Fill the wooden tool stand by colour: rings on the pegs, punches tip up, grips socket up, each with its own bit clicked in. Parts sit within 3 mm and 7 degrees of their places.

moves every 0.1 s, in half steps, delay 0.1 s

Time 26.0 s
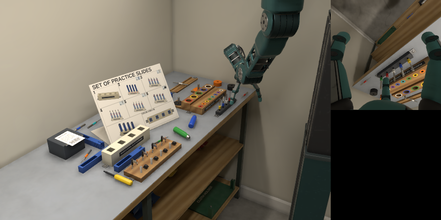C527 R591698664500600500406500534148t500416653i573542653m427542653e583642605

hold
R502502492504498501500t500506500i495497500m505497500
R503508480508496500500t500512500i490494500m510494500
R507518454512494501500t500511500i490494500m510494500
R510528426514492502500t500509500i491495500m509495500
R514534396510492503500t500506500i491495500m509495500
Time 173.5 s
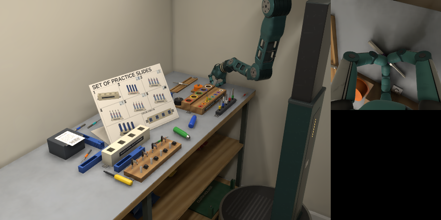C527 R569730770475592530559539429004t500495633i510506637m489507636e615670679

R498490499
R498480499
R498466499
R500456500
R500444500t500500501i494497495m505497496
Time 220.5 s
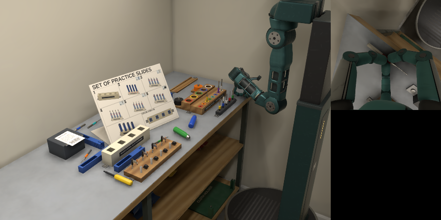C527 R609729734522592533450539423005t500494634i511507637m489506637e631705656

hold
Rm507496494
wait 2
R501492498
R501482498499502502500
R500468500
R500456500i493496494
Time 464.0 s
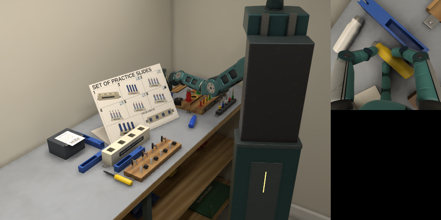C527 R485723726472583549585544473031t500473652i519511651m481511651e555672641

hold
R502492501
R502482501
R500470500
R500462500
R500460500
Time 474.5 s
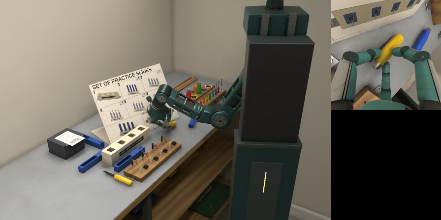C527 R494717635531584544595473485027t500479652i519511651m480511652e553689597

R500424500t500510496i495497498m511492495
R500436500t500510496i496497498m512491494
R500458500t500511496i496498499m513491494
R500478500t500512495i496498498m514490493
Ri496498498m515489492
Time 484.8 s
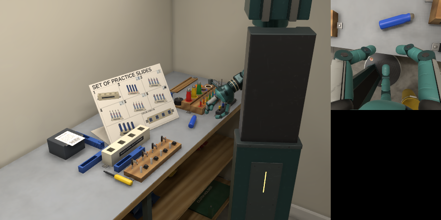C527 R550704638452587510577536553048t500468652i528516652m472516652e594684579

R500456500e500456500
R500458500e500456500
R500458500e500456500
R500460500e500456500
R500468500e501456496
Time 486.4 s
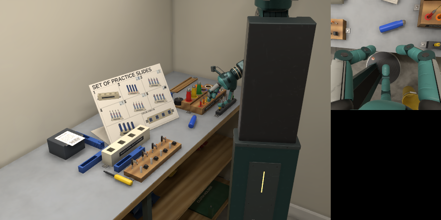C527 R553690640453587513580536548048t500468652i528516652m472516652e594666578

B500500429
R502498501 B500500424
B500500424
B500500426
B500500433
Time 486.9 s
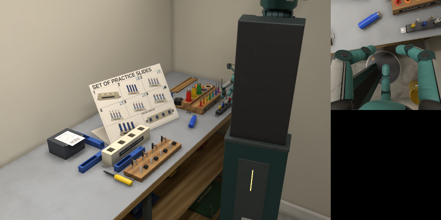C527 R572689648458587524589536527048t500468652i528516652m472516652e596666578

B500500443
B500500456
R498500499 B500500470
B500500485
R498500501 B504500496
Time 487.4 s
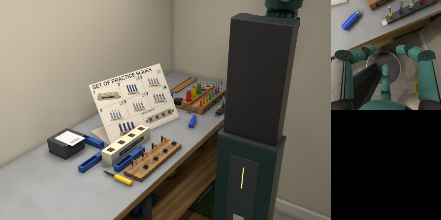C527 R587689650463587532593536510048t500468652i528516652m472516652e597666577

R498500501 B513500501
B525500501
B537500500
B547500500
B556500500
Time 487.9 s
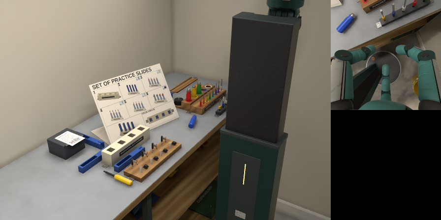C527 R591689656463587533593536509048t500468652i528516652m472516652e602666584

B562500500
B567500499
B570500499
B571500499
B569500499
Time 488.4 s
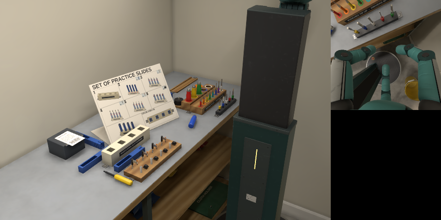C527 R610689684463587532593536509048t500468652i528516652m472516652e620666610

B565500499
B560500499
B553500499
B544500499
B534500500
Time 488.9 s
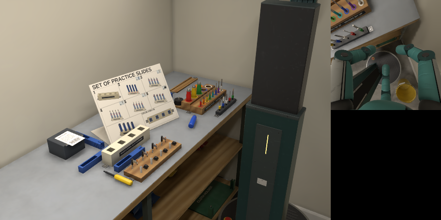C527 R628690711463587532593536509048t500468652i528516652m472516652e638666637

B523500500
B511500500
B502500502
B499500508
B499500516
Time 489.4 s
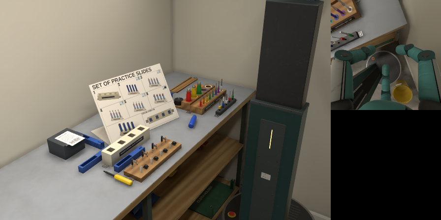C527 R634690720463587532593536509048t500468652i528516652m472516652e644666646

B500500524
B500500531
B501500538
B500500544
B500500550
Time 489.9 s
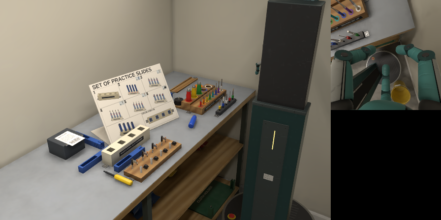C527 R627690719460587529592536517048t500468652i528516652m472516652e644666646

R497500497 B500500556
B500500562
B500500567
B500500572
B500500576
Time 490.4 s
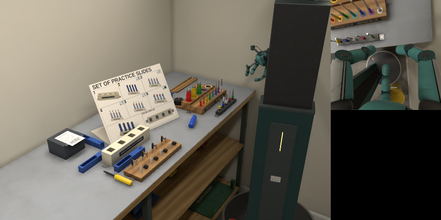C527 R611690714455587520586536535048t500468652i528516652m472516652e642666647

B500500580
B500500583
B500500585
B500500587
R500500500500498500500 B500500589
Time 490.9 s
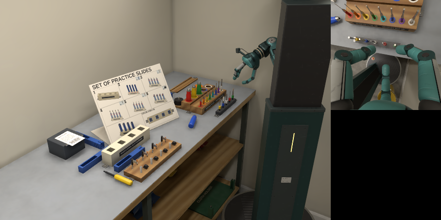C527 R591690704452587507573536558048t500468652i528516652m472516652e640666648

B500500590
B500500590
B500500590
B500500589
B500500587
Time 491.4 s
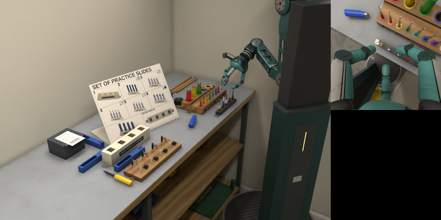C527 R574690686452587491550536579048t500468652i528516652m472516652e638666648

B500500585
B500500582
B500500579
B500500575
B500500570
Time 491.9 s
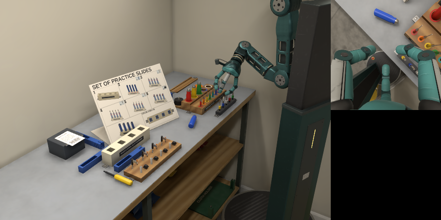C527 R564690667456587478527536589048t500468652i528516652m472516652e635666648

B500500565
B500500559
B500500554
B500500548
B500500542
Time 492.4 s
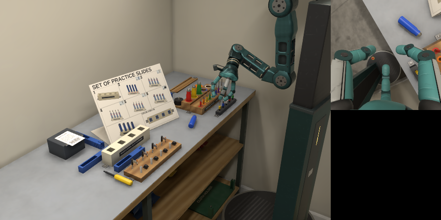C527 R560690648463587469506536593048t500468652i528516652m472516652e634666647

R499500502 B500500534
R499500502500502500500 B500500527
B500500520
B500500513
hold
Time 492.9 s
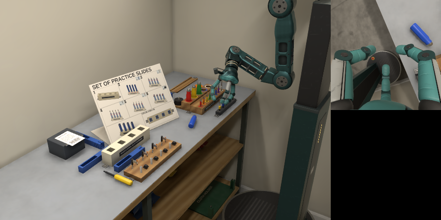C527 R559690638467587464494536593048t500468652i528516652m472516652e633666646

B508500501
B519500500
R497500503 B528500500
B524500500
hold
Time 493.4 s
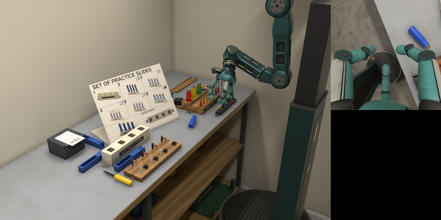C527 R555689640467587464493536593048t500468652i528516652m472516652e628666650

hold
hold
hold
hold
hold
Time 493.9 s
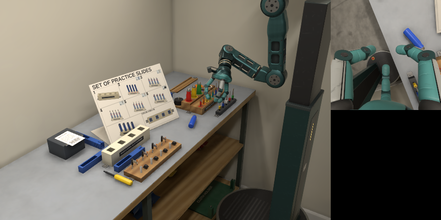C527 R553689642467587464492536593048t500468652i528516652m472516652e626666652

hold
hold
hold
R508516502496506493500
R501538513490512485500
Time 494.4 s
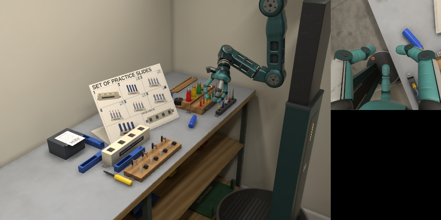C527 R552690643467587464493536593048t500468652i528516652m472516652e625666652

R474554528486514482500
R445556541486512482500
R433552548489512480500
R433548546489510480500
R436542543488510482500
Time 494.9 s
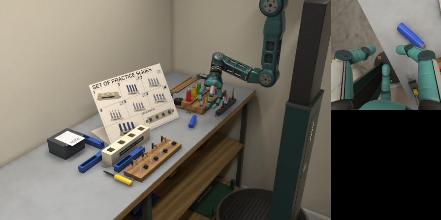C527 R544702650477587457508545589048t500468652i528516652m472516652e616667657

R441536540490510483500
R454528533492508485500
R464520523493506488500
R482510512
hold
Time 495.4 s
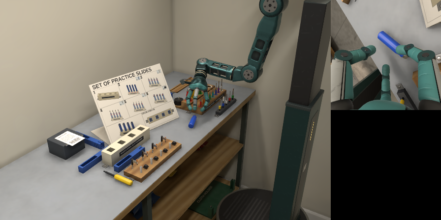C527 R531710659486586450522551583048t500468652i528516652m472516652e599665667

R502500499
hold
R500502500
R498506501
R498510501
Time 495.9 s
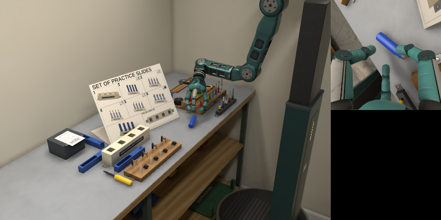C527 R530711659486586451522551583048t500468652i528516652m472516652e598665668

R498512501
R500512500500502500500
R500510500
R500512500
R498512501
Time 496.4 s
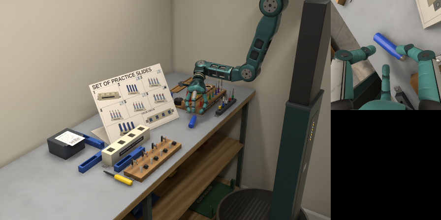C527 R530713659486586451523551583048t500468652i528516652m472516652e598665668

R498512501
R498510501
R499512502
R500512500
R500512500
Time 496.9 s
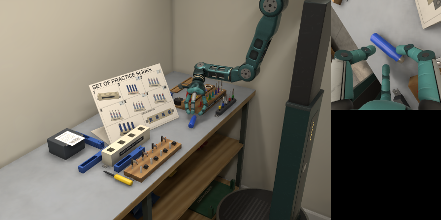C527 R530717660486586450523551583048t500468652i528516652m472516652e597665668

R500512500
R500512500
R500512500
R500512500
R500512500
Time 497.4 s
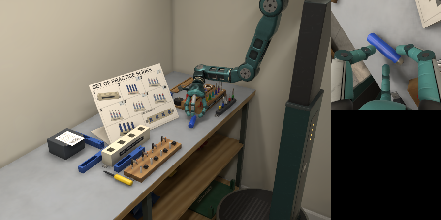C527 R529720660486586451523551583048t500468652i528516652m472516652e596665669

R500512500
R500512500
R500512500
R500512500
R500508500
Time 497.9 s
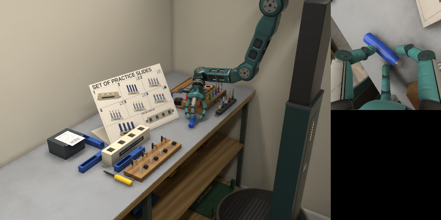C527 R529723660486586451523551583048t500468652i528516652m472516652e595664669

hold
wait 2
Rt500504500i497498500m503498500
hold
Rt500504500i497498500m503498500
Rt500504500i497498500m503498500
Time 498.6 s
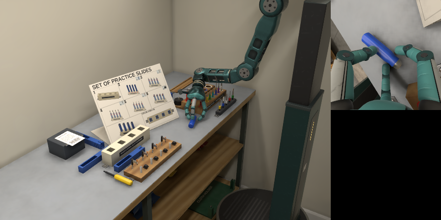C527 R529724660486586451523551583042t500471652i526515652m474515652e595664669

Rt500504500i497498500m503498500
Rt500499500i497498500m503498500
Ri497498500m503498500
Ri497498500m503498500
Ri497498500m503498500
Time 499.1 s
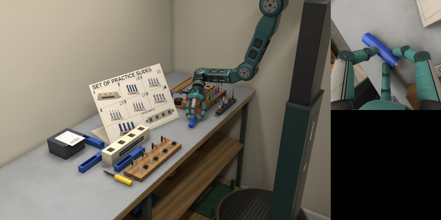C527 R530724660486586451523551583035t500472652i521512652m478512652e595664669

Ri496498500m503498500
Rt500502499i498499499m502499499
Rt500508498i492495496m508495496
Rt500512496i486492493m514492493
Rt500511496i484491492m516491492
hold
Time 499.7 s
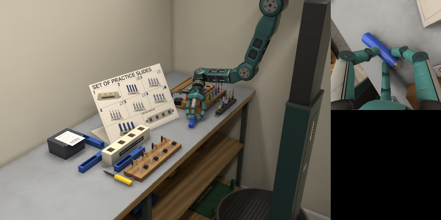C527 R529724660486586450523552583029t500475651i519511652m481511652e595664669

hold
R500494500
R500482500t500506498
R500462500
R500446500t500501500i483492491m517492491
R500430500i483492491m517492491
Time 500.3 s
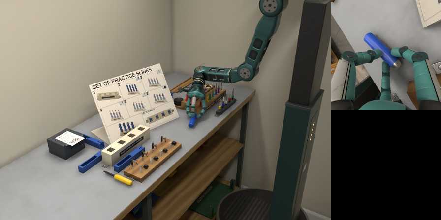C527 R529720660486586450523551583024t500482649i518511652m481511652e596665669

R500422500i483493491m517493491
R500428500i484494492m516494492
R500446500i484494492m516494492
R500470500i483494492m516495492
Ri483495492m517495492
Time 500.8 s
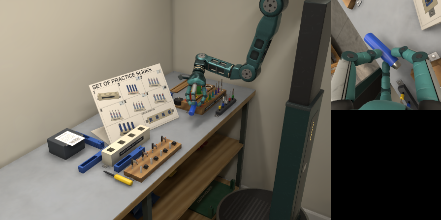C527 R530703660486586451523551583024t500482649i518511652m481511651e598665668

Rt500499500i483495492m517495492
Ri482495492m518495492
R499496502501500502500i482496492m518496492
R500480508509498507500i482496492m518496492
R499460518517498513500t500499501i482496492m518496492
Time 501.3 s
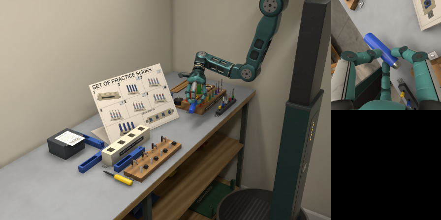C527 R529701660485586451522551583024t500481649i518511652m481511651e598665668

R491438541531502517500t500503499i486492493m514492493
R480422563542510520500
R469416581545520517500
R465418588542526514500
R464420594537532510500i485492492
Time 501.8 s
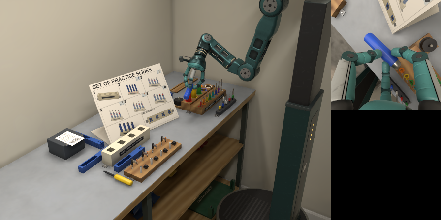C527 R525684675470594482525526593024t500483648i518511652m481511651e596664669

R469422597533538507500
R474428603530544504500m515492492
R483436605525548499500
R495448609519556493500i485492492
R507466608514562485500i485492492
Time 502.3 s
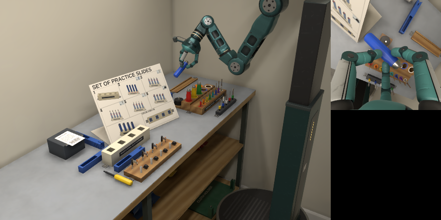C527 R518665702468593519557503582023t500483648i518511652m481511651e586660678

R524496600508564477500i485492492
R538520587502562471500i485492492
R551546570495560465500i485492492m515492492
R559562556492558460500i485492492m515492492
R568578540490552454500i485492492m515492492
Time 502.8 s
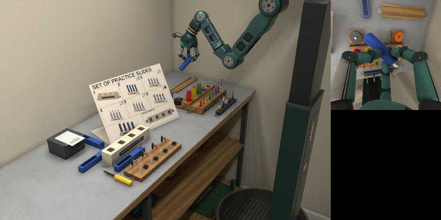C527 R528669725506595529590482540023t500483648i518511652m481511651e579655685

R569582527487546451500i485493492m515493492
R569586515485540448500i485493492m515493492
R562586509486534453500i485493492m515493492
R537576508492524469500i485493492m515493492
R509560513498514485500i485493492m516493492
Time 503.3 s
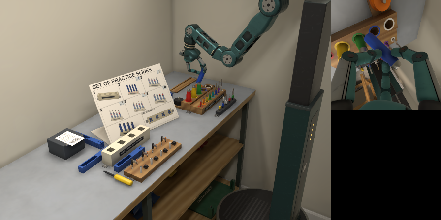C527 R546690730553585508584447511023t500483648i518511651m481511651e578653687

R495532509i484493493m516493493
R497512503t500501500i484493493m516493493
Ri484493492m516493492
Ri484493492m516493492
Rt500504502
